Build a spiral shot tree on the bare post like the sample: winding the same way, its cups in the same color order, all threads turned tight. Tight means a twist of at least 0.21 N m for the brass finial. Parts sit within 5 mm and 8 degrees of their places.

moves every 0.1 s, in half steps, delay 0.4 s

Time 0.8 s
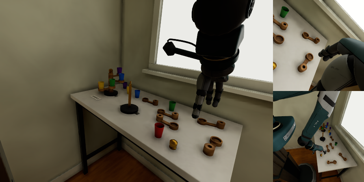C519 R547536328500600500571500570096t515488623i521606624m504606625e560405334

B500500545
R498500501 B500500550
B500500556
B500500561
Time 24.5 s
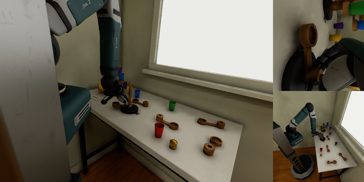C519 R492582425560578517474499596030t514521624i521565626m504567625e468451383

R501426502501502502500t500499500
R506412501505506503500
R518402496507512505500
R535404493508516507500
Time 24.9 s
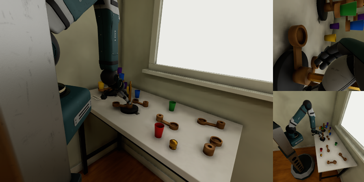C519 R491574425560578517474499596058t515509624i521582625m504581625e465443377

R564424487511524507500
R590448485511530507500
R606474482509532505500
R613492479509532505500
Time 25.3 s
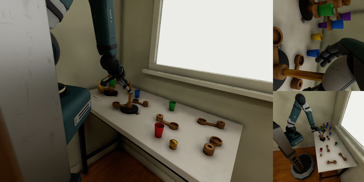C519 R493556425559579517478495597063t515508624i521586626m504585625e459430362

R615500478508530504500
R615500478508530504500
R614500476510528503500
R614502476510528503500
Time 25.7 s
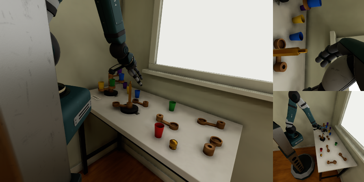C519 R509544422557581511498488599063t515508624i521586626m504585625e460426351

R614502476510526503500
R614504476510524500500
R612514477510524500500
R609526477511522501500
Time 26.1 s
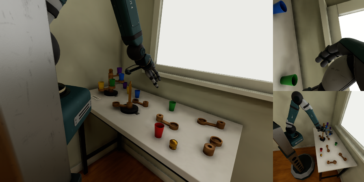C519 R533544418556583504520482596063t515508624i521586626m504585625e469429353

R605540478511522501500
R601552479510520500500
R593566479510518500500
R586574483510516500500
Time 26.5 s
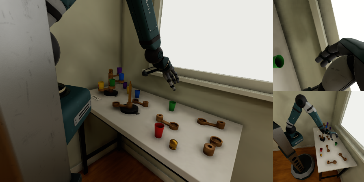C519 R556545414555584500537475589063t515508624i521586626m504585625e479435354

R582578484510516500500
R579578483510514500500
R567568485510512500500
R551554487507510499500
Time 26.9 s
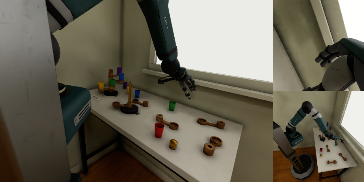C519 R577555410553585499551470581063t515508624i521586626m504585625e494446357

R528532493
R509512498
hold
hold
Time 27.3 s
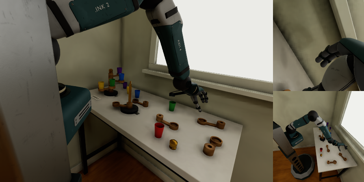C519 R593570407552585499559465572063t515508624i521586626m504585625e506462359

R499522496
R498540491502502499500
R495536484
R492520473500504500500
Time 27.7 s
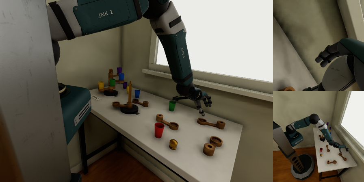C519 R597574406553585499560463571063t515508624i521586626m504585625e509467359

R492508458500506500500
R496502450500506500500
R501500453500506500500
R503500462500506500500
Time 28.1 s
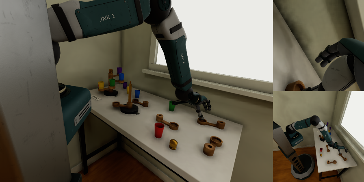C519 R597580404553585499561463570063t515508624i521586626m504585625e511471359

R503498482
R503492498
R505482503494496499500
R511472501487494500500
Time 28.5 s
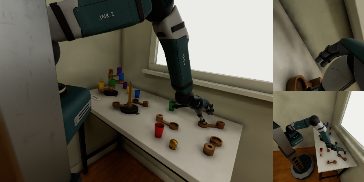C519 R596581395553585497564463567063t515508624i521586626m504585625e512469356

R526476500473488501500
R539486497462480500500
R542496495459478500500
R539502495462478500500
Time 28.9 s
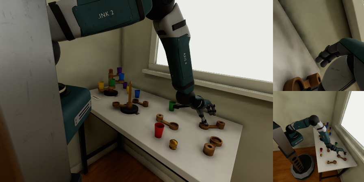C519 R597579393553585495564463567063t515508624i521586626m504585625e511468354

R535504495464480500500
R529506498470482501500
R517502499481488502500
R507502499
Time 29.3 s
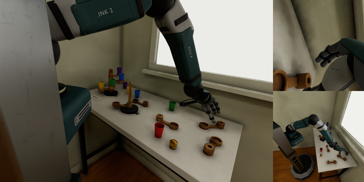C519 R604576392555582481555481581063t515508624i521586626m504585625e511467354

R500500500
hold
R500502500t500506500i500496500m500495500
R502514499
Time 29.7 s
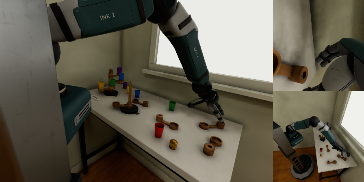C519 R610577391557577472544500590063t515508624i521586626m504585625e513471354

R502528499500500497500t500506500i500496500m500495500
R503536500t500505500i500496500m500495500
R500536500500500500500t500504500i500496500m500495500
R500526500t500504500i500495500m500495500
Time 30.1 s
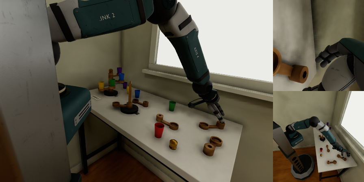C519 R610577391557577472544500590058t515510624i521584626m504583625e513471354

R500516500t500504500i500495500m500495500
R500506500t500504500i500494500m500495500
Rt500504500i500494500m500495500
Rt500504500i500494500m500495500
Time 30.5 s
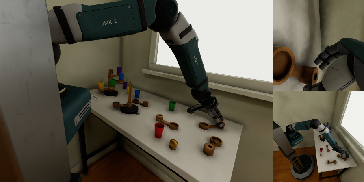C519 R610584391558577472544500590047t515516624i521579626m504577625e515476354

Rt500504500i500494500m500495500
Rt500504500i500494500m500495500
Rt500499500i500493500m500499500
Rt500503499i500497499m500499499
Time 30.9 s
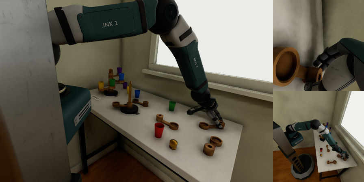C519 R610586391558577472544500590036t515520624i521572626m504571625e516478355

Rt501511498i500494498m500497499
Rt502520495i499490496m500494498
Rt502521495i499488496
Ri499487496m500493498
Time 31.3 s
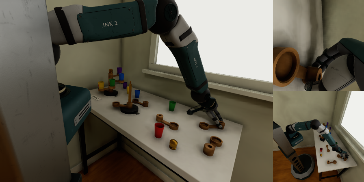C519 R610586391558577472544500590031t515521625i521566626m504567626e515478355

R498496501t501520495
R485478504500498500500
R467456511500496500500
R444438516500494500500
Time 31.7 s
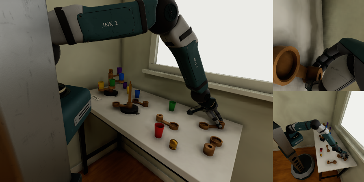C519 R610586391558577472544500590028t516524624i521566625m504567625e515478355

R426434523500492500500
R415434524500490500500
R410438525500490500500
R409444527500488500500
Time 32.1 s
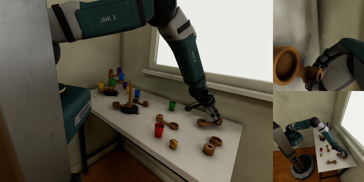C519 R606580392558576473542500591028t515523624i520566625m504566625e513472355

R407448528500488503500
R403452529500488503500
R403454529500486500500
R401454530500484500500
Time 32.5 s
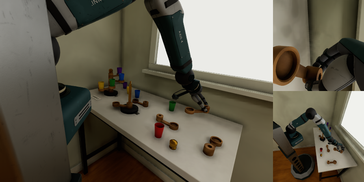C519 R588566397561576477536499593028t515523624i520566625m504566625e503455355

R401454530498484501500
R402454532500484503500
R402454532501484502500
R401454530500482500500
